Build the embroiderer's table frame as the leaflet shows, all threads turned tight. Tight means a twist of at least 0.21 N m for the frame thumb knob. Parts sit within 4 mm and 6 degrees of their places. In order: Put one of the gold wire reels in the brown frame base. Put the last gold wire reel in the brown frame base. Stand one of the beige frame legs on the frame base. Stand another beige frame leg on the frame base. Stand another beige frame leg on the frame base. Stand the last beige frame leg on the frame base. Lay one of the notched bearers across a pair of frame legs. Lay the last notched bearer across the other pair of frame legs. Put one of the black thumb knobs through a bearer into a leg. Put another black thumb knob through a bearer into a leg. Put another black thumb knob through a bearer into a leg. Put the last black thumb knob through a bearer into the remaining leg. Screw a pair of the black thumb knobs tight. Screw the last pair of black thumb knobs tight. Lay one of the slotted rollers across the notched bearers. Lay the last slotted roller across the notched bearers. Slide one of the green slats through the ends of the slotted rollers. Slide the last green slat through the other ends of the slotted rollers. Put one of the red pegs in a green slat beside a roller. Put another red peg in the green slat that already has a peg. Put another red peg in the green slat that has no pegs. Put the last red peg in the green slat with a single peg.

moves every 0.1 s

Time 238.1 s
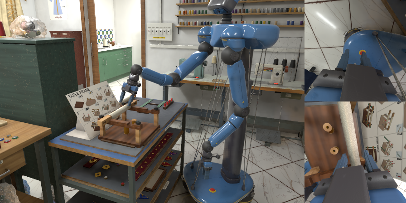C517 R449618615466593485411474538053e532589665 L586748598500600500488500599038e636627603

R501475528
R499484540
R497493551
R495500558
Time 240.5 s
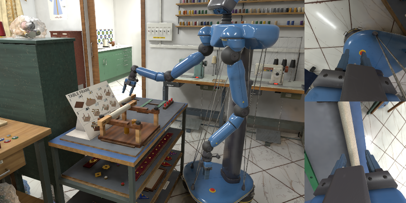C517 R437643752466593484411474538060e530598732 L586747598500600500488500599038e636627603

R500504503
hold
hold
hold
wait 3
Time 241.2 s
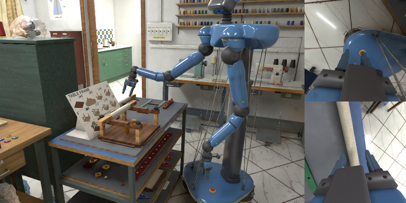C517 R436644752466593485411474538060e531597733 L586747598500600500488500599038e636627603

R500508500
R500517500
R500521499
R500521499
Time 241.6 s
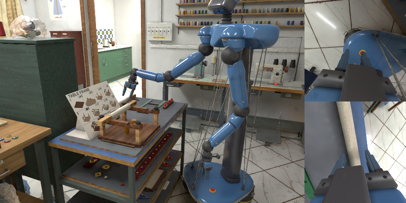C517 R436651752466593485411474538060e531598732 L586747598500600500488500599038e636627603

R500517500
R500512500
R500506500
hold
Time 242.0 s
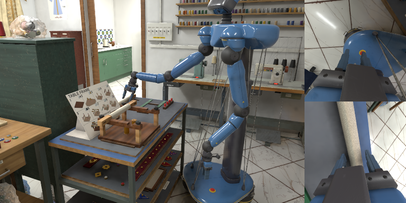C517 R436657752466593485411474538060e531598732 L586747598500600500488500599038e636627603

hold
R501499500500500500460
R501499500500500500460
R500500500500500500460
hold
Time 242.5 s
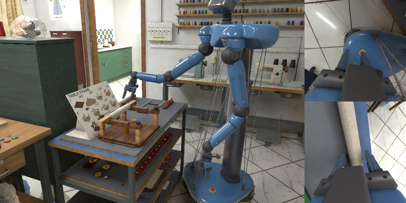C517 R437657752466593485411474538053e531598732 L586747598500600500488500599038e636627603

R500499500500500500460
R500499500500500500461
hold
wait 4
R499489496
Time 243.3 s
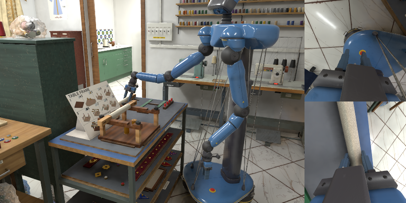C517 R436657752466593485411474538037e531598732 L586747598500600500488500599038e636627603

R497479490
R491477476
R486477464501500501500
R480471460503501504500
